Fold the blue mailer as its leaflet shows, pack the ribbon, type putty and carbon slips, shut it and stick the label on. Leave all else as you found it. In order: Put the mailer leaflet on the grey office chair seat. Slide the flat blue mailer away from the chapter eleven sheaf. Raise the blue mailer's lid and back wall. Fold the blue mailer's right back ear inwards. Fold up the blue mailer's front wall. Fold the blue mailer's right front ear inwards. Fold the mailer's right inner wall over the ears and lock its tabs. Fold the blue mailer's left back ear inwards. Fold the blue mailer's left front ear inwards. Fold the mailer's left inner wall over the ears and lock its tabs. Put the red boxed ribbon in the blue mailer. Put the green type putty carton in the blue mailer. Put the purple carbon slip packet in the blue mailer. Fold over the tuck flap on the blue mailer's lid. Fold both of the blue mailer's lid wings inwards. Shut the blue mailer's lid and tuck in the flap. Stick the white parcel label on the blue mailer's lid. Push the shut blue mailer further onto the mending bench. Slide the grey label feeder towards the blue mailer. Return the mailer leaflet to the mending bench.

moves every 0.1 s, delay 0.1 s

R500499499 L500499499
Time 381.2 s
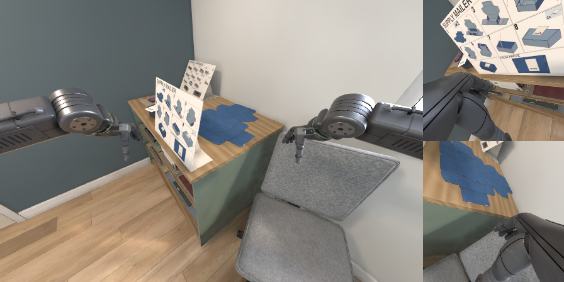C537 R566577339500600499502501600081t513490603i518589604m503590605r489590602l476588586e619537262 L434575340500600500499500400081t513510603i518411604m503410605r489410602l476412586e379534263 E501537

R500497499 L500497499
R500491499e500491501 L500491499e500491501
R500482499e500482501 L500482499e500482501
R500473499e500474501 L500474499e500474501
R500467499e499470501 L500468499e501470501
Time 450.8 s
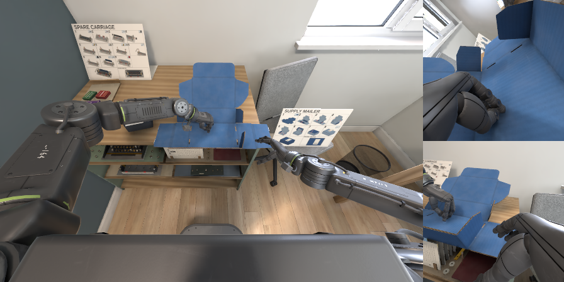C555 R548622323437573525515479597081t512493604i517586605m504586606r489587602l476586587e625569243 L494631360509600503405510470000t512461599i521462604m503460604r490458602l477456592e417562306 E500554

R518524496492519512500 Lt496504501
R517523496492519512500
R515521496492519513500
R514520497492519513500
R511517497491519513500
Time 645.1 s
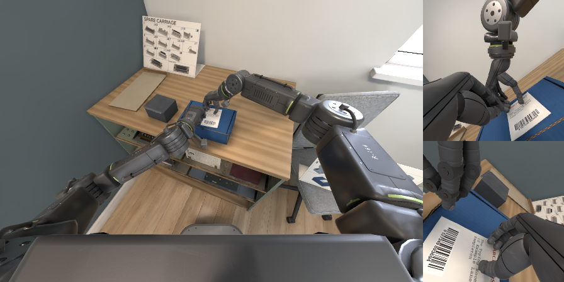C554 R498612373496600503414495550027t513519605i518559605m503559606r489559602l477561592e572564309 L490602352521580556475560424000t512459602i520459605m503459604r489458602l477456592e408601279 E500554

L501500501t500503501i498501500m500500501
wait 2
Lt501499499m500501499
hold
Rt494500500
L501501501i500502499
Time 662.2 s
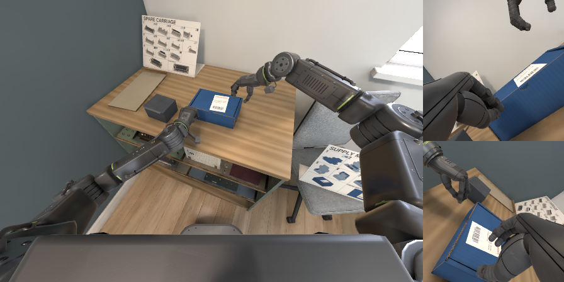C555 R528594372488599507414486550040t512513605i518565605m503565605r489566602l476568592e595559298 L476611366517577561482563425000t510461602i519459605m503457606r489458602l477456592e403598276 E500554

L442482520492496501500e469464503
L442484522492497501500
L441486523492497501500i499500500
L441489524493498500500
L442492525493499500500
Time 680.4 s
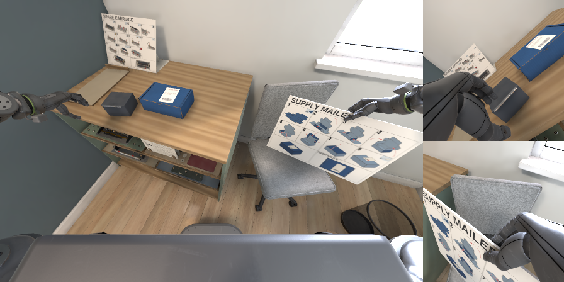C555 R622588341450586495526520594000t513533604i517544605m504543604r490539601l477541592e627550246 L372594354508595530476531408044t512489605i517433605m503432605r489432602l477430592e369552246 E500554

R472446488503497500500i499488495
R467449489503497500500i498491496
R463453490503496500500i496494498r501495497
R458459491502496500500i498491496r501494496
R453465493500496500500i498488495
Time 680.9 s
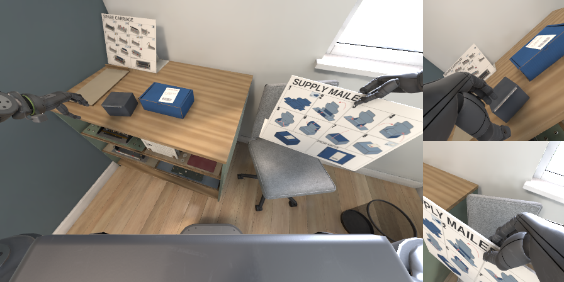C555 R608566337451587497522516596000t513534604i519546606m504543604r490540602l477541592e627547244 L372594354508595530476531408044t512489605i517433605m503432605r489432602l477430592e369552246 E500554

R448472494t499522489i498485493r500497498
R444478496500497501500
R442486497500496501500
R441491497500496501500e496498521 Le500502501
R441496495499496501500
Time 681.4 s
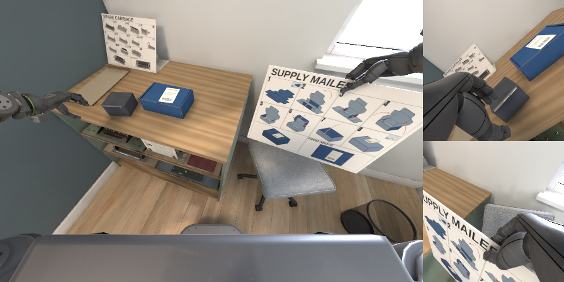C555 R585557335451587494517516597000t513534604i517545605m504543604r490540601l477541592e626547251 L372594354508595530476531408044t512489605i517433605m503432605r489432602l477430592e370552246 E500554

R441498493498497501500
R442499494497497502500
R441499495497497502500e489497533
R441500497497496502500e487492534
R441500499497496502500e485482533
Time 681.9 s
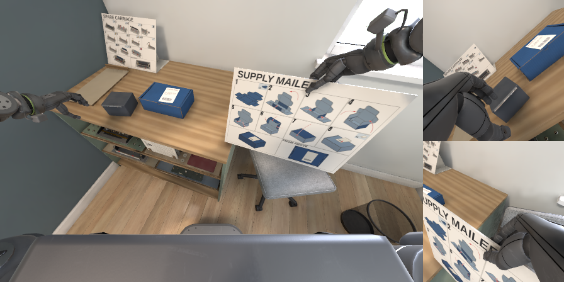C555 R559556334450586489512519597000t513534604i517545605m504543604r490539601l477541592e623546264 L372594354508595530476531408044t512489605i517433605m503432605r489432602l477430592e370552246 E500554

R441500501497496502500e482477534
R442499503496497502500e479478536
R442500505496497502500e475477537
R443500508496497502500e470477538
R443500510497498502500e466481539
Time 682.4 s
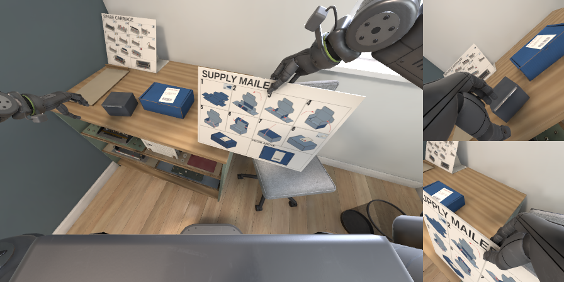C555 R533557335449584482507525597000t513534604i517545605m504543604r490540601l477541592e613536280 L372594353508595530476531408044t512489605i517433605m503432605r489432602l477430592e370552246 E500554

R443499512497499502500e463485539
R443500515498499502500e460489538
R444499517e455490537
R445499518e454493534
R445499519e451493531
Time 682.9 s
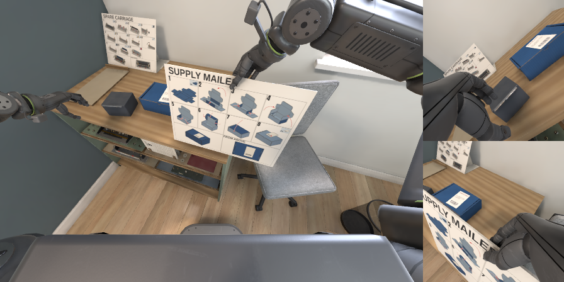C555 R509557341448582477504529596000t513534604i517545605m504543604r490540601l477541592e595530296 L372594353508595530476531408044t512489605i517433605m503432605r489432602l477430592e370552246 E500554

R445499520e449494528
R445500520i500485493e447495525
R446500520e446497522
R446501521i501483492e444499519
R446501521i502482491e443501515
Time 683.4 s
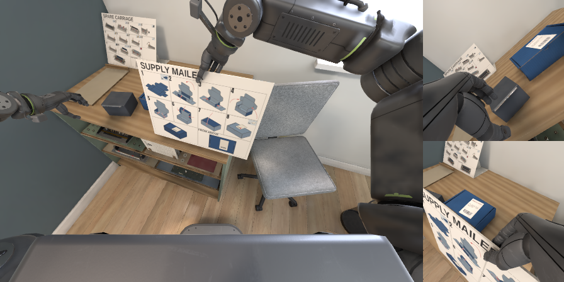C555 R484557350448582477504529596000t512534604i514545605m504543604r490539601l477541592e573528306 L372594353508595530476531408044t512489605i517433605m503432605r489432602l477430592e370552246 E500554

R446503521e440503512
R447506521i500484493r500498499e438506509
R450508520i499488495e440508505
R466506514
Ri498490496r501496498
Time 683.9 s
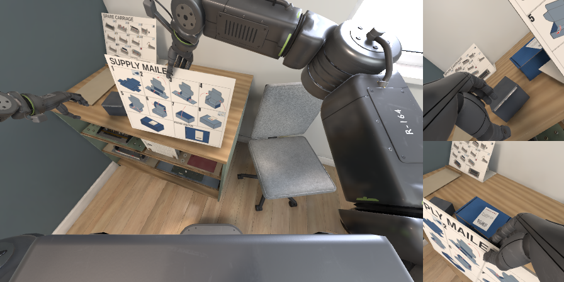C555 R461560359448582477504529596000t513533604i519544605m504543604r489541601l477541592e548529310 L372594353508595530476531408044t512489605i517433605m503432605r489432602l477430592e370552245 E500554

R498500502
hold
Ri498488494
hold
Rt501523489i499486493
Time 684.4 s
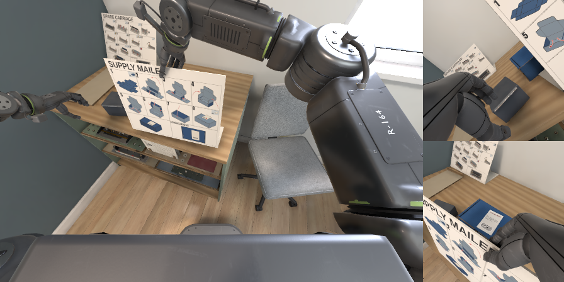C555 R459561360448582478504529596000t512533604i516545605m504543604r490540601l477541592e547530310 L372594353508595530476531408044t512489605i517433605m503432605r489432602l477430592e370552246 E500554

Ri501484492
Ri502483492
R503498499
Ri500485493m500497499
Ri500487494
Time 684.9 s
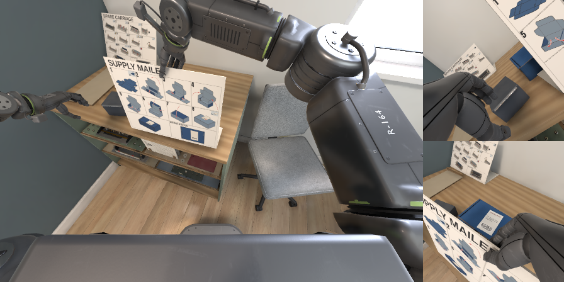C555 R459561360448582478504529596000t513533604i517544605m504543604r490540601l477541592e547530310 L372594353508595530476531408044t512489605i517433605m503432605r489432602l477430592e370552246 E500554

hold
Ri497491496
Ri495497499
R502499499499501500500
R502499500497503500500i498488495m500496498r501495497
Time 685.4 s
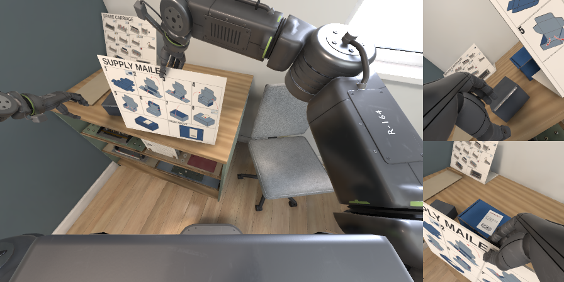C555 R459561360448582478504529596000t513534604i519546606m504544605r489541601l477541592e547530310 L372594353508595530476531408044t512489605i517433605m503432605r489432602l477430592e370552246 E500554

R502500500496504500500i498483493m500494497r501496498l500499500
R502500501496505499500
R502500501496505499500m500496498r501498499
R503500502495505499500i502481490
R503501501496504499500
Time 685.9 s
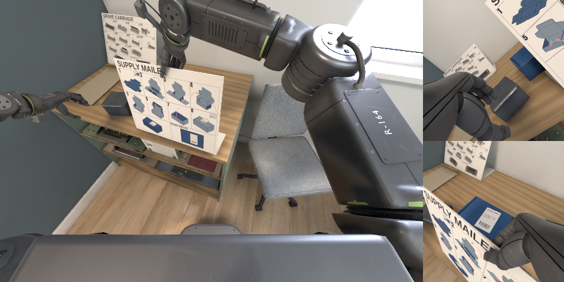C555 R459561361447582476510534594000t513534604i514545606m503543604r490539600l476541592e545530310 L372594353508595530476531408044t512489605i517433605m503432605r489432602l477430592e370552246 E500554

R502503500i501481491m500497499
R502505499t501524489i499487494
R501506499i499490496
R502507499i499489495
R502507498i499487494
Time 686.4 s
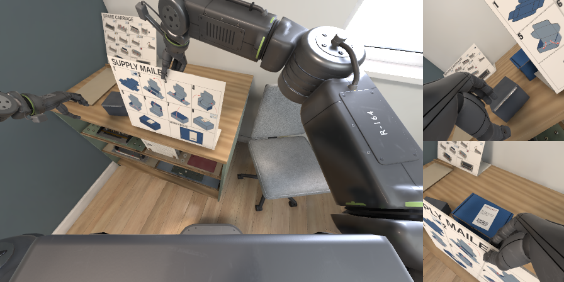C555 R459564362447581475513536592000t513533604i518544606m502544605r490541601l476541592e544531310 L372594353508595530476531408044t512489605i517433605m503432605r489432602l477430592e370552245 E500554

R502505498i498488495
R501502498i499486494
Ri501484492
hold
hold
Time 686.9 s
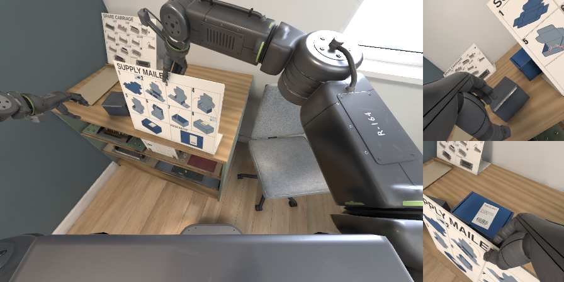C555 R459566362447581476513536592000t512534604i516544605m502544605r490541601l476541592e544532310 L372594353508595530476531408044t512489605i517433605m503432605r489432602l477430592e370552246 E500554

Rt500512495i500492497m501498499r500498499
R501499499t500501500i499500500m500500501r500500501
Rt500499500i500501500m500501500r500501500l500501500
Rt500499500i500502500m499502500r500502500l500502500
Rt500499499i500502500m500503499r500503500l500503500
Rt500498500i500503500m500503500r500503500l500504500
Rt500492500i500509500m500509500r500510500l500510500
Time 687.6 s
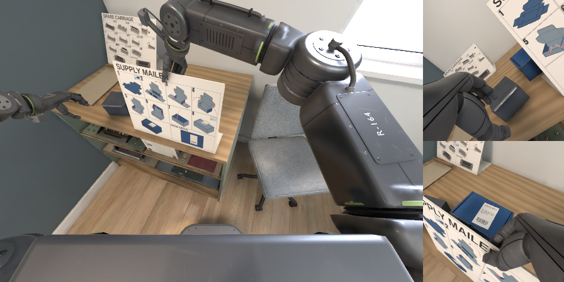C555 R459566362447581475513536592003t512531604i516548606m502546605r490544601l477543592e544532310 L372594353508595530476531408044t512489605i517433605m503432605r489432602l477430592e370552246 E500554

Rt500487500i501515499m500513500r500514500l500519500
Rt500484500i501519499m501514500r500517501l500519500
Rt500489500i501511500m501512500r500511501l500514500
Ri501504500r500508500l501508499
hold
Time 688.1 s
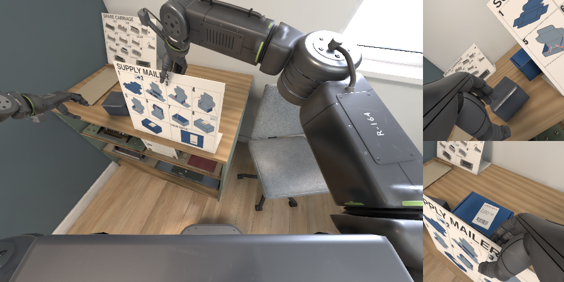C555 R459566362447581475513536592038t512515605i517566605m503564605r490562602l476565592e544532310 L372594353508595530476531408044t512489605i517433605m503432605r489432602l477430592e370552246 E500554

hold
hold
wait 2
R504490500
R506480502
R507472504
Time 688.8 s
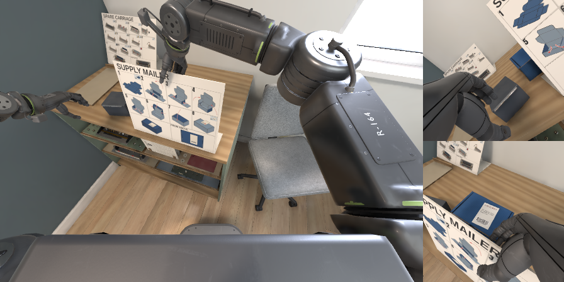C555 R460564362447581475513536592040t512513605i517566605m503566605r490565602l477568591e544531310 L372594353508595530476531408044t512489605i517433605m503432605r489432602l477430592e370552246 E500554

R510471503t500497500i500502500m500502500r500503500l500502500e497483495
R523471499501500500500t500492500i500508500m500508500r500509500l500508500e515476494
R541473494502500500500t500487500i500513500m500513500r500513500l500511499e538474493
R555478488502500499500i500510500e554479492
R563485485502500499500l500504498e560487491
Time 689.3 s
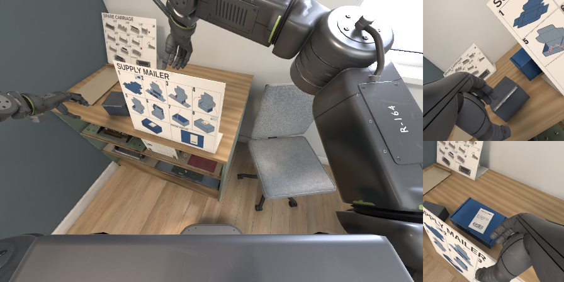C555 R469552363447582477513535593059t512504605i518576605m503575605r490576602l477577591e555522307 L372594353508595530476531408044t512489605i517433605m503432605r489432602l477430592e371552246 E500554

R564492483502500499500e562494488
R564496482502500499500
R564498482
R564500481502499499500
R565502481502499498500
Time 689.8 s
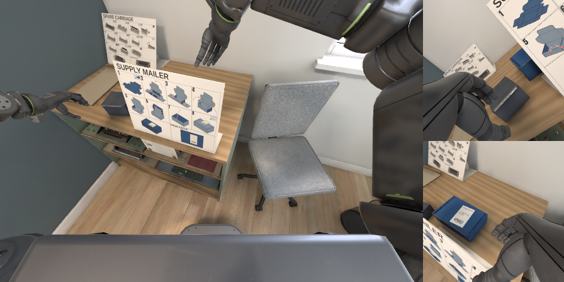C555 R496549356448583480514532594066t512500605i518578605m503579605r490579602l477577591e582521301 L372594353508595530476531408044t512489605i517433605m503432605r489432602l477430592e370552246 E500554

R565504482e553510473
R564505482502500499500e550510470
R564507482502500499500e548511466
R563509482502500499500
R564510483502500499500
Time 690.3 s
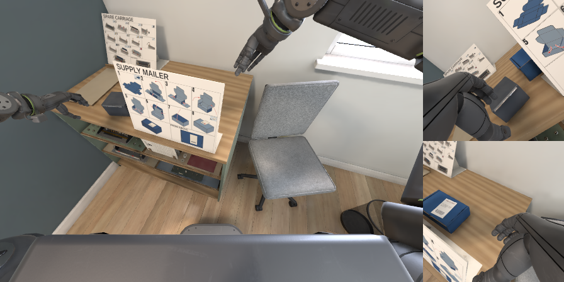C555 R523551349449584483514528595066t512500605i518578605m503579605r490579602l477577591e604526287 L372594353508595530476531408044t512489605i517433605m503432605r489432602l477430592e370552246 E500554

R563513484502499499500
R563515485502499498500
R562519486
R557520487502500499500
R540515491501500499500
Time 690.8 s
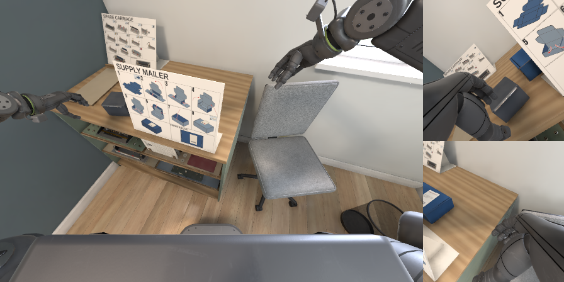C555 R550558343450586485514524596066t512500605i518578605m503579605r490579602l477577591e619536270 L372594353508595530476531408044t512489605i517433605m503432605r489432602l477430592e370552246 E500554

hold
R506502498
hold
hold
hold
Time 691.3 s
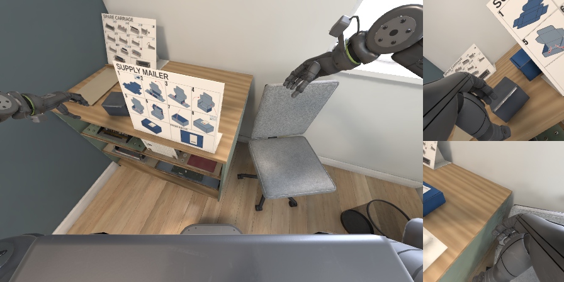C555 R557561341451586486514524596066t512500605i518578605m503579605r490579602l477577591e621538266 L372594354508595530476531408044t512489605i517433605m503432605r489432602l477430592e370552246 E500554

hold
hold
hold
hold
hold
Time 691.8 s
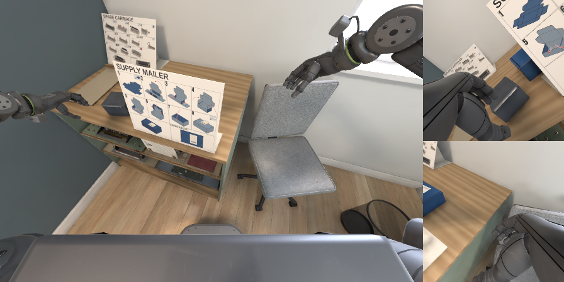C555 R557561341451586486514524596066t512500605i518578605m503579605r490579602l477577591e621538267 L372594354508595530476531408044t512489605i517433605m503432605r489432602l477430592e370552246 E500554

hold
hold
hold
hold
hold
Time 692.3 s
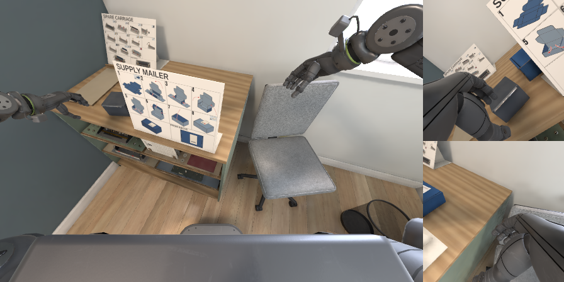C555 R557561341451586486514524596066t512500605i518578605m503579605r490579602l477577591e621538267 L372594354508595530476531408044t512489605i517433605m503432605r489432602l477430592e370552246 E500554

done
